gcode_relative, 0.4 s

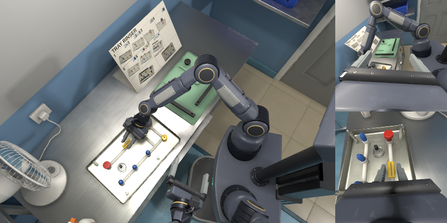R 622 -22 76, 36 63 -69, 87 -50 0, 31. L 321 99 376, -9 -94 -34, -92 21 -34, 110. Camera 390 261 1217, 6 -39 -92, -98 -20 2

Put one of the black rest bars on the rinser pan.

T1 G91 G1 X-12.4 Y-26.4 Z33.9 A0.3 B-0.1 C-12.1 S30.6
